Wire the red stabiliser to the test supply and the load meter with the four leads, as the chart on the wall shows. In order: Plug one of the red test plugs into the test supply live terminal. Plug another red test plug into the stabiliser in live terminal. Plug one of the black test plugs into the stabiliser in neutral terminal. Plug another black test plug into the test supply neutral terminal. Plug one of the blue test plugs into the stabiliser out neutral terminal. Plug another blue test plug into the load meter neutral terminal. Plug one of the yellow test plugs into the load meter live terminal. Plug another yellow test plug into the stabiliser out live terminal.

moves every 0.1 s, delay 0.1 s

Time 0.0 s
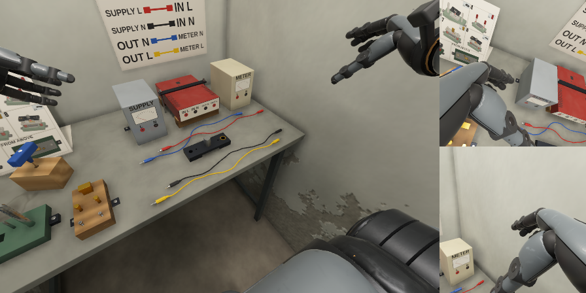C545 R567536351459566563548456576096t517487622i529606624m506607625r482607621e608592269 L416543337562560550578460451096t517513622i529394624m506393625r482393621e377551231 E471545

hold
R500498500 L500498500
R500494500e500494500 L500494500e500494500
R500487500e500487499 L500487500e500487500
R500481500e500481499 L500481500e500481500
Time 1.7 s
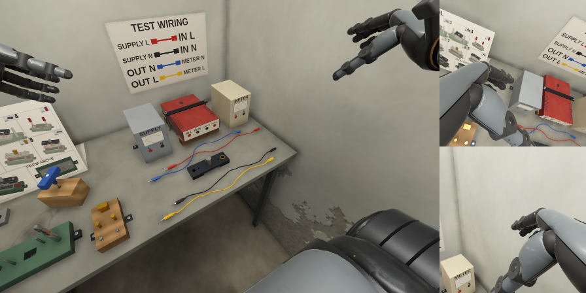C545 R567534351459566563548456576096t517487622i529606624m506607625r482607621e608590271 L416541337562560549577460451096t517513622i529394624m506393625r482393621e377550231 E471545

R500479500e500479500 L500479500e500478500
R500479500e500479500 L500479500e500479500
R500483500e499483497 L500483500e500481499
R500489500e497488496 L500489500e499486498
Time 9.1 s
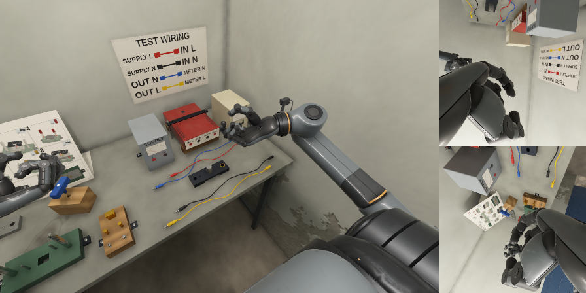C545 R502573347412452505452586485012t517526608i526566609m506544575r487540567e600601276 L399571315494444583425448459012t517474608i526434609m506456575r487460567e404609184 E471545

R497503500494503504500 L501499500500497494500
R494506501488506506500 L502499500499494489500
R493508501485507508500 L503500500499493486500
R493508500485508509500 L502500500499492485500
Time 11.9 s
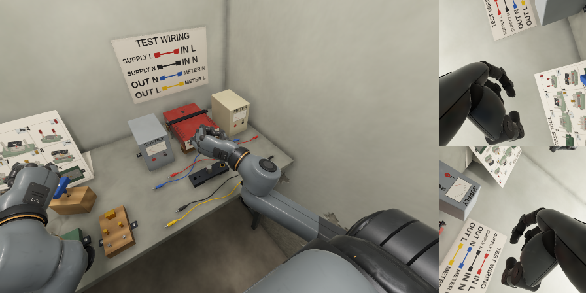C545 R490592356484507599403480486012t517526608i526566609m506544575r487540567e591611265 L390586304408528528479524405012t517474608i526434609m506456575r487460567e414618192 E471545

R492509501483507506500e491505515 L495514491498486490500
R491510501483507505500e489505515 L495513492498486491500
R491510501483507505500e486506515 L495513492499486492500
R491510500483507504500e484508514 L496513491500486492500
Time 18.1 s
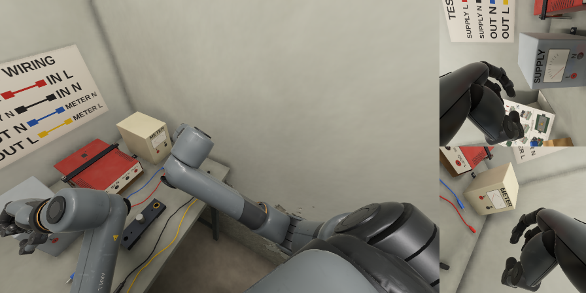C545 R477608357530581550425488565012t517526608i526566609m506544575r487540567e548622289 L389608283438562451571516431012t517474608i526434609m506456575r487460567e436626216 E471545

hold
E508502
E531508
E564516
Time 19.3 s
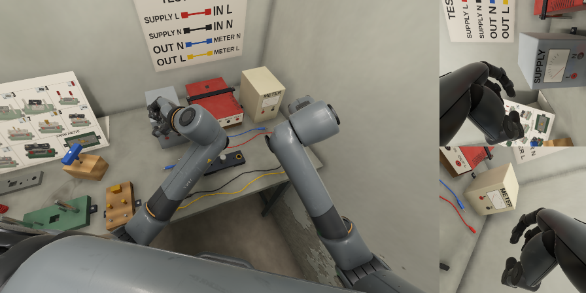C555 R566605342555581519485488598012t517526608i526566609m506544575r487540567e576618245 L451604344421562503510516402012t517474608i526434609m506456575r487460567e443623261 E511555

hold
hold
hold
R501503503 L502504500
R502507507 L504510501
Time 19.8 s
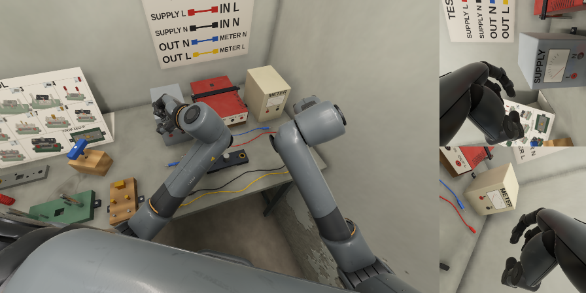C555 R567605342556581518485488598012t517526608i526566609m506544575r487540567e576618245 L452604344421562503509516402012t517474608i526434609m506456575r487460567e443623262 E512555

R504513512 L506518502
R505518518 L508525503
R505523523 L510531503
R505526526 L511536503
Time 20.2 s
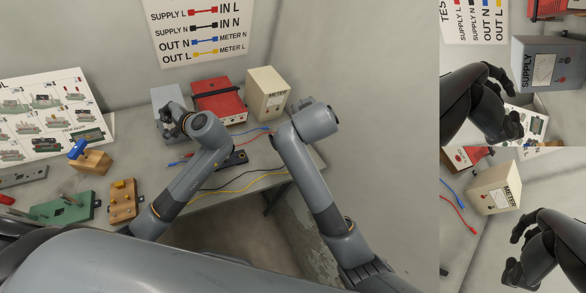C555 R568611348556581518486488598012t517526608i526566609m506544575r487540567e576618245 L455613345421562503509516402012t517474608i526434609m506456575r487460567e443623260 E512555

R506527527 L512538503
R506527527 L512538503
R506528528 L512537503
R506527528 L511536503
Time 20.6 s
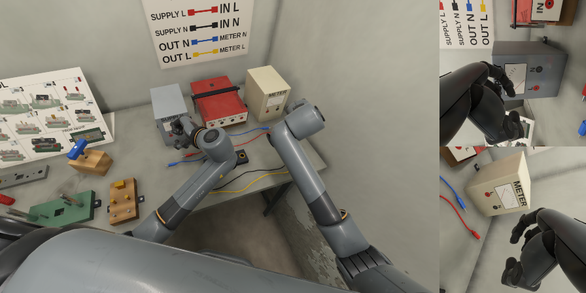C555 R571624361556581518486488598012t517526608i526566609m506544575r487540567e576616250 L460631347421561503509516402012t517474608i526434609m506456575r487460567e444624256 E512555

R505527528 L511534503
R505527527501499500500 L509528503500500500500
R505528527 L507520502
R506526527 L504513501
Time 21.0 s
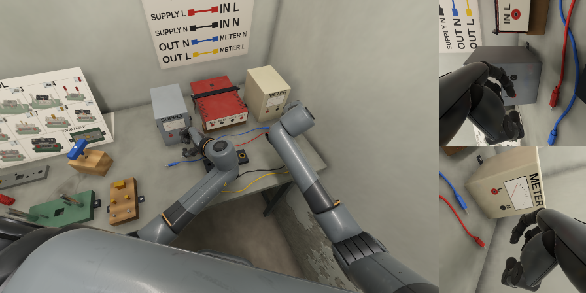C555 R573636373556581518485488598012t517526608i526566609m506544575r487540567e574614256 L464643348421561503509516402012t517474608i526434609m506456575r487460567e446624256 E512555

R505523524 L502506500
R504520520
R502515515 L500500500
R502509509
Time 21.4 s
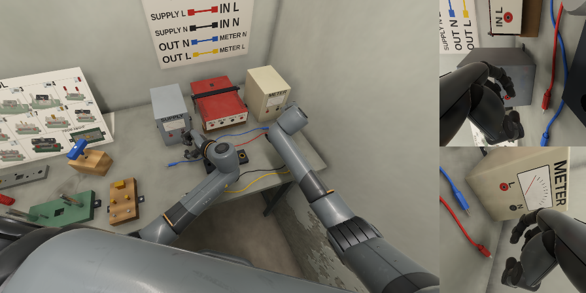C555 R575645382556581518485488598012t517526608i526566609m506544575r487540567e572611263 L465644348421561503509516402012t517474608i526434609m506456575r487460567e446624256 E512555

R501504504
hold
hold
hold
R500503500 L500503500t500499500e495499505
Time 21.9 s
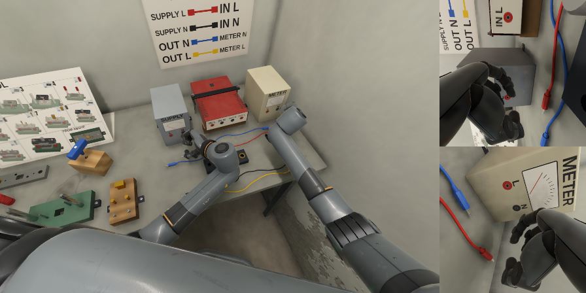C555 R576646383556581519485488598012t517526608i526566609m506544575r487540567e572610264 L465644348421561503509516402012t517474608i526434609m506456575r487460567e446624256 E512555

R500507501 L500507501t500497499i500502499m500500499r500500499e492499506
R500512501 L500512502500501500500t500498500i500502500m500500501r500499500e494500505
R500516500 L501517502t500497499i500503499m500500499e493499505
R499519500 L501520502500501500500t501493497i500507497m500500497r500500497e491498508
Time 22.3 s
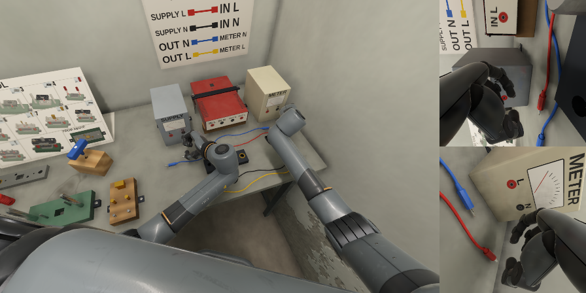C555 R576649383556581519485488598012t517526608i526566609m506544575r487540567e572610264 L465647348421561504508516402010t517472607i526435608m506456575r487460566e444623257 E512555

R499520500 L500520501t500501500i500501500m500500499r500501500e493499506
R500517500 L500517501t500498500i500503500m500500499r500500499
R500512500500501501500t500503500i500497500 L500513501500501499500t499502502i500500502m500500502r500500502
R500508500t500505500i500495500e502498502 L501509500t500498501i500503501
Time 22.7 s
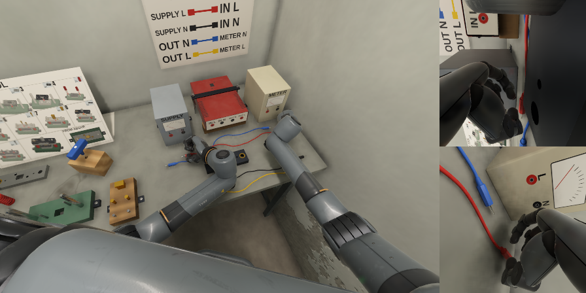C555 R576657383556581519485488598012t517526608i526566609m506544575r487540567e570611264 L465656349421561504508517402005t518469607i525440608m506456573r487460565e442623260 E512555

R500505500500500500500e505497502 L500506499t500497501i500503501
Ri500495500 Lt500495500i500504500
Ri500495500 Lt500500499i500501500
Rt500501500i500495500 Lt501492496i499508496m500500499r500500498
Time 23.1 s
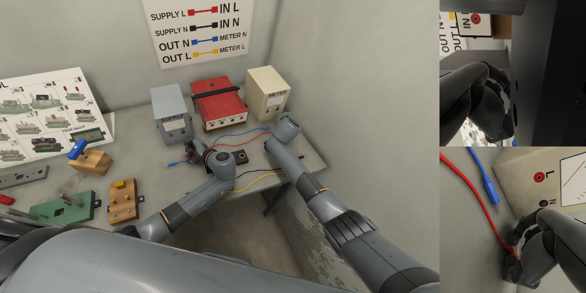C555 R575659383556581518486488598004t517531608i525560609m506544575r487540567e571610265 L465658349421562505507517402001t517467608i525442609m506456575r487460567e442623260 E512555

Rt500502500i500495500 Lt503483491i499515490m500500497r500500497
Rt500504500i500495500 Lt504478488i499519487r500500497
R501500499t500499500i500499500 L500499500m500500497r500500497
R501495499t501507496i500493496m500500499r500500498 L500494500t505478487m500500497r500500497
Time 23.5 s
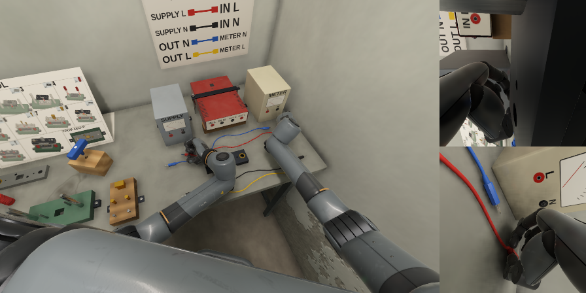C555 R575659383556581518486488598001t517532608i525556609m506544575r487540567e571610265 L465658349422562505507516402000t516466607i525444608m506456572r487460564e442623260 E512555

R501489500t502516491i499486490m500500497r500500497 L500488500i498520486m500500497r500500497
R500484501t503517491i499486490r500500497 L500485500t505480488i499518487m500500497r500500497
R499485501t502512495i499489493m500500497r500500497 L499485500t504484491i499515490m500500497r500500497
R499490500t503509496i499492494m500500497r500500497 L499491500t503488494i499511493m500500497
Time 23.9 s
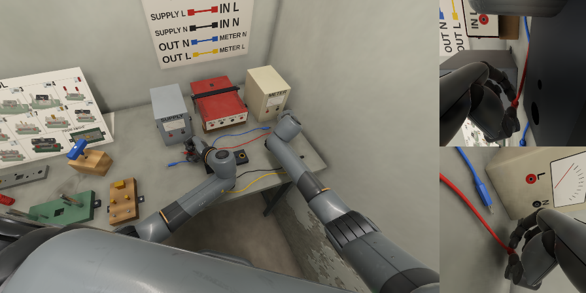C555 R576654383556581518486488598000t516533607i525555609m506544572r487540564e572610264 L465653349422562505507516402000t516465608i525444609m506456568r487460560e441623259 E512555

Rm500500497r500500497 Lt503490495i499509494m500500497r500499497
Rm500500497r500500497 Lm500500497r500499498
Lm500499498r500499499
Rm500500497r500501497
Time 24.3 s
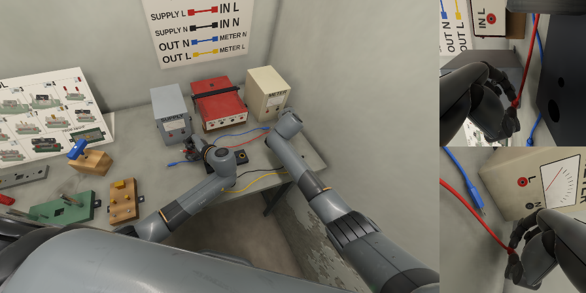C555 R575653383556581518486488598000t516534607i525556609m506544568r487540560e572610264 L465652349422562505507516402000t516465608i525444609m506456564r487459557e441623259 E512555

Lm500499499r500498499
R499500500m500500497r500501498
R496498499499498500500 L500498500500501499500e495499501
R491495498499495499500 L499495499500503498500e488499501
R484491496498492499500m500501499r500501499 L498492499500507497500
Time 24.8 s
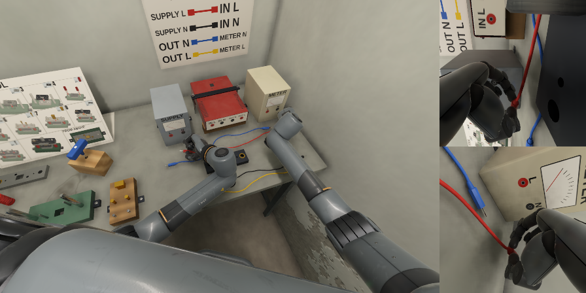C555 R574652383555581519484489598000t516534607i525556609m506544565r487542557e572610264 L465651349422563506506516402000t516465608i525444609m506455563r486457556e439623260 E512555

R477487494497488498500 L496489499501510496500
R471483492496485498500 L495486498501512494500
R467482491495483498500 L494484498501514493500
R466481492495482498500t503510496i499490494 L494483499501515493500t503489494i499510494
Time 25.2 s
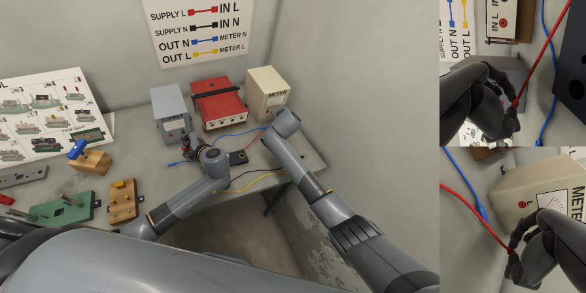C555 R564646381553581526465494593000t516534607i525556609m506545564r486543556e575611262 L463646349429568518492517402000t516465608i525444609m506455563r486457556e429622255 E512555

R465481492495482497500t503512494i499488492 L494483499501515494500t504486493i499512492r500500501
R466480491495482497500t504514493i499486490 L495483499500515494500t504484491i499514490
R466481491495482498500t504516492i499484489 L495483499500515493500t505482490i499516489
R467482492495482498500t505518490i499483487 L494484499501514493500t505480488i499518487
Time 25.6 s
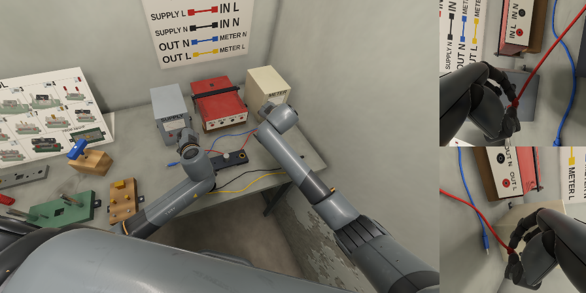C555 R549638377549580534441502581000t516534607i525555609m506545564r486543556e577609263 L462639349441574533472520406000t516465608i525444609m506455563r486457557e418619249 E512555

R466482492495482498500t505520489i499481485 L494485499501514494500t505478487i498519486
R466485492496482499500 L494488499500514497500
R466490491497482501500t506522488i499479484 L494492499500514500500
R466494491498482502500 L495496499500514503500e473482498
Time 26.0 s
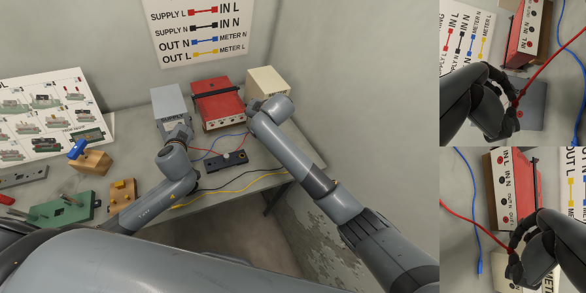C555 R536632374542581540424508564000t516534607i525555609m506545564r486543556e578607266 L460634349453577543456522413000t515465608i525444609m506455563r486457557e409614246 E512555

R467498492499482503500 L496500499500514506500
R466500492500481503500 L496502500500514508500t506482489i499517488r500500499
R466502491501481504500 L495503500500514509500t505486492i499513491m500500499r500500498
R466502491501481504500 L495503500501513509500t504490495i499510494
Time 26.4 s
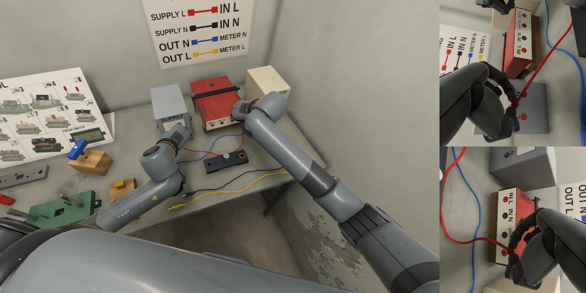C555 R519631370525583550407506537000t516534608i525555609m506545564r486543556e579605268 L458633350458573554435517426000t515465608i525444609m506455563r486457556e396605246 E512555

R466502492500481504500 L495503499501513508500r500500499
R466502492500482504500 L495503499500514509500m500500501r500500501
R467502492500482504500 L495503500500513509500
R470502493500483504500 L495503500500512508500
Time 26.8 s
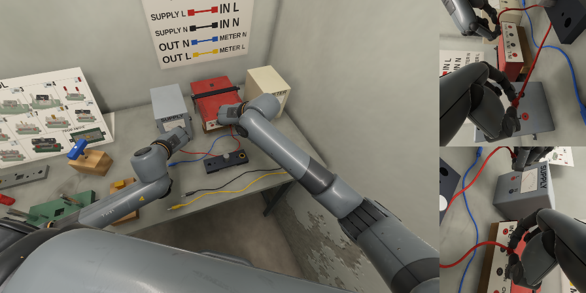C555 R503632366506583555401500510000t516534608i525555609m506545564r486543556e578603271 L456634350460567563420507441000t516465608i525444609m506455563r486457555e389597248 E512555

R475502494500486503500 L496502500499510506500
R482501495500490502500 L498501499499507504500
R489500497500494502500t506520489i498480485m500500499 L499501499500505503500
R495500499500497501500t506516492i499484488r500501499
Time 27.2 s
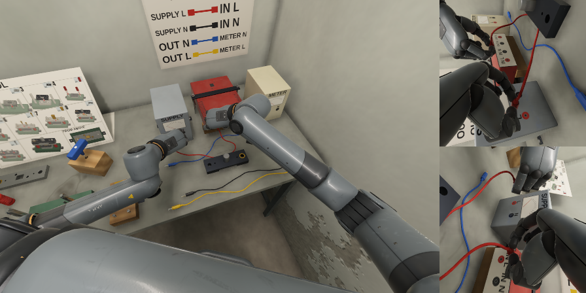C555 R494632364493583555400497493000t516534608i525555609m506545564r486543556e577601274 L455635350463564567413501451000t516465608i525444609m506455563r486457556e385592249 E512555

Rt505512495i499487491m500500498 L499500500
Rt504510495i499489492m500500499
hold
Rm500500501r500500501
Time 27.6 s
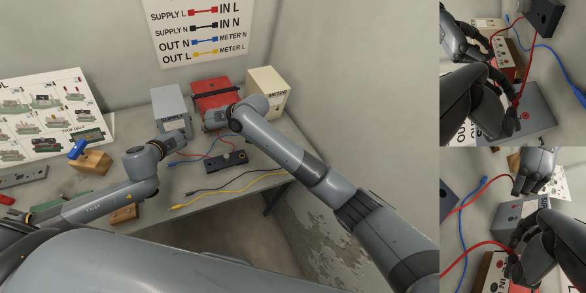C555 R492632364491583555401496490000t517533608i525555609m506545562r486544555e576601274 L454635350463564568412499453000t516465608i525444609m506455563r486457556e384591249 E512555

L500501500
R501504500501499500500 L500503502
R501509499 L499506504500501500500
R502517499501499501500 L497511507499502500500
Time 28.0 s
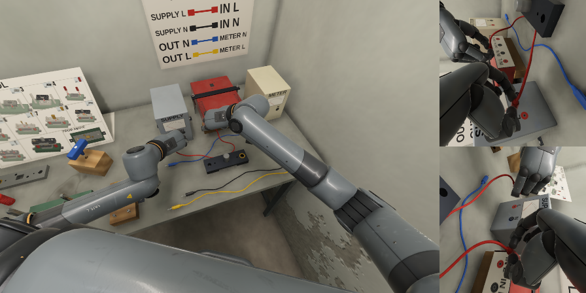C555 R492634364491583555401496489000t517533608i525555609m506545563r486544556e576601274 L454637351464564568412499453000t516465608i525444609m506455563r486457556e385591250 E512555

R503521500502498501500 L496515509
R503521501 L496514510499501499500
R502517503502499501500 L496511509
R500511505 L496507509
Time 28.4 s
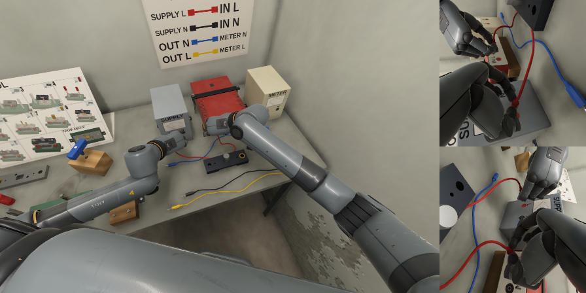C555 R493642364488581557401495487000t517533608i525555609m506545563r486544556e576603272 L452642354465565568411499455000t516465608i525444609m506455563r486457556e386593251 E512555

R498506507501500500500 L497503508
R497502508 L497501508
R497501508 L497500508
R497500508 L497500507
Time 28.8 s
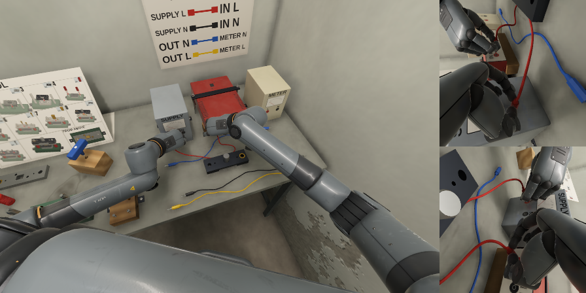C555 R492644367488581558401495487000t517533608i525555609m506545563r486544556e574602274 L451643358465565568411500455000t516465608i525444609m506455563r486457556e386593253 E512555

R498500508 L497500508t502488493i499512492
R499500507 L497500508t503485492i499513491
R500500507t504513494i499487491r500499500 L498501506t503483491i499515490
R500500505t504516493i499485490 Lt504481489i499517488
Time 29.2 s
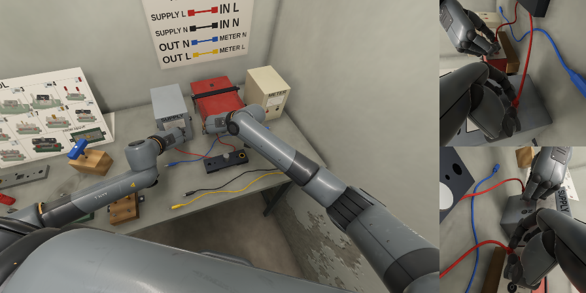C555 R491644370488581558401495487001t517533608i525555609m506545563r486543556e572601276 L451643360465565568411500455000t516466608i525444609m506455563r486457556e386593255 E512555

Rt504518491i499484488 Lt504479488i498518487
Rt505520490i499482486 Lt505478487i499519486
Rt505522488i499480484
Rt505523487i498479483 L499500504500500501500
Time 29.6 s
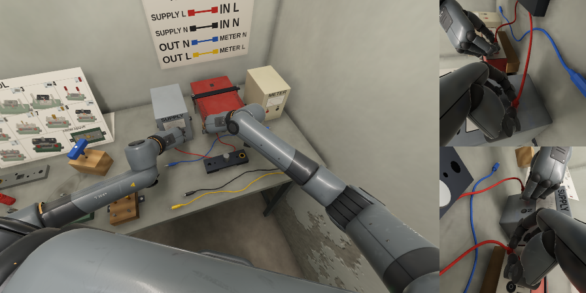C555 R491644370488581558401495487000t517533608i525555609m506545563r486543556e572601276 L451643360465565568411500455000t516465608i525444609m506455563r486457556e386593255 E512555

R501501504499500501500 L498500505499500502500
R501501505499500503500 L498501506499501504500
R500501506499500505500 L498501507499500505500
R500501507498501506500 L497501508498500506500
